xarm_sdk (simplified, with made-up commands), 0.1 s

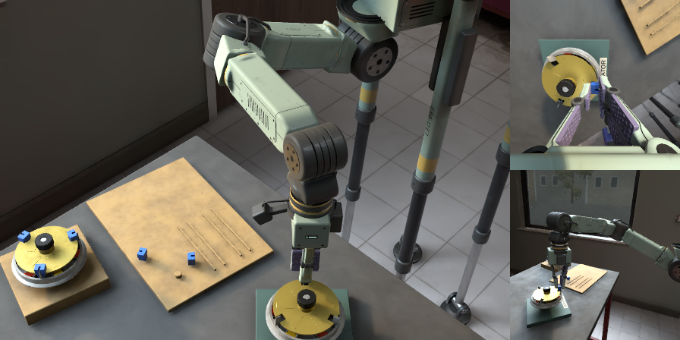R 566 449 933, 1 1 -100, -37 -93 -2, 12. Base. Camera 889 1048 1780, -27 -68 -68, -93 37 0
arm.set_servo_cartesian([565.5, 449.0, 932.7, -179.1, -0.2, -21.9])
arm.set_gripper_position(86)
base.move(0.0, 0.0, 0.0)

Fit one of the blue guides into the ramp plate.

arm.set_servo_cartesian([566.0, 448.8, 924.9, -179.2, -0.1, -22.0])
arm.set_gripper_position(0)
